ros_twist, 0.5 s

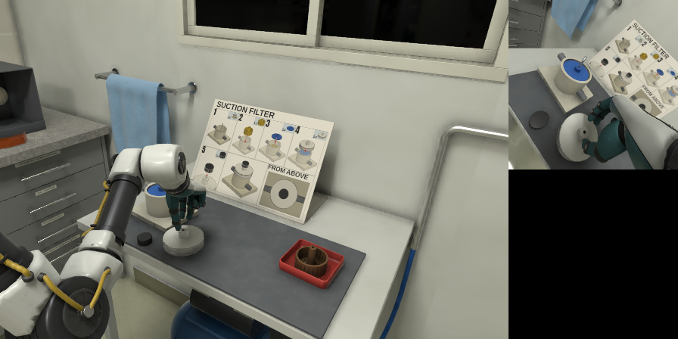R 461 -344 82, 0 0 -100, 100 1 0, 34, tips 15 22 124, 24 71 125, 6 71 125, -10 40 66, -21 39 60. Base. Camera -234 -650 568, 89 17 -42, 20 -98 4

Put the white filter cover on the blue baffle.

twist: {linear: {x: 0.003, y: -0.001, z: -0.026}, angular: {x: -0.01, y: -0.01, z: -0.01}}
gripper: {position: 0.034}
thumb: {thumb_x: 0.000, thumb_y: 0.000, thumb_z: 0.000}
index: {index_x: 0.000, index_y: 0.000, index_z: 0.000}
middle: {middle_x: 0.000, middle_y: 0.000, middle_z: 0.000}
ring: {ring_x: 0.000, ring_y: 0.000, ring_z: 0.000}
little: {little_x: 0.000, little_y: 0.000, little_z: 0.000}
cmd_vel: {linear: {x: 0.000, y: 0.000}, angular: {z: 0.000}}
